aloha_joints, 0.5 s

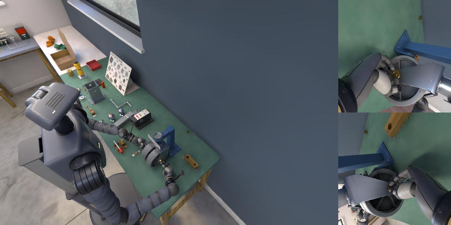R joints -2 19 2 90 79 -79 53, 423 -147 80, -18 98 0, 56 10 -82, 2, tips 15 38 125, 24 55 125, 6 55 126, -10 40 66, -22 39 59. L joints -8 31 -39 106 52 -17 104, 395 13 78, 26 -96 10, -58 -7 81, 14, tips 17 -26 107, 18 -65 107, 6 -44 68, -10 -41 61, -22 -40 55. Torso joints 798. Base. Camera 235 -603 1178, 32 57 -76, 86 -50 -2
[-0.141, 0.548, -0.679, 1.854, 0.913, -0.297, 1.821, 0.15, 0.017, -0.026, 0.107, 0.018, -0.065, 0.107, 0.006, -0.044, 0.068, -0.010, -0.041, 0.061, -0.022, -0.040, 0.055, -0.040, 0.335, 0.034, 1.572, 1.381, -1.384, 0.926, 0.02, 0.015, 0.038, 0.125, 0.024, 0.055, 0.125, 0.006, 0.055, 0.126, -0.010, 0.040, 0.066, -0.022, 0.039, 0.059, 0.798, 0.000, 0.000, 0.000]

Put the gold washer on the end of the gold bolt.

[-0.144, 0.526, -0.672, 1.851, 0.893, -0.312, 1.825, 0.12, 0.018, -0.028, 0.106, 0.018, -0.063, 0.107, 0.006, -0.044, 0.068, -0.010, -0.041, 0.061, -0.021, -0.040, 0.055, -0.041, 0.333, 0.032, 1.575, 1.380, -1.383, 0.928, 0.04, 0.015, 0.038, 0.125, 0.024, 0.056, 0.125, 0.006, 0.058, 0.126, -0.010, 0.041, 0.065, -0.022, 0.039, 0.059, 0.798, 0.000, 0.000, 0.000]
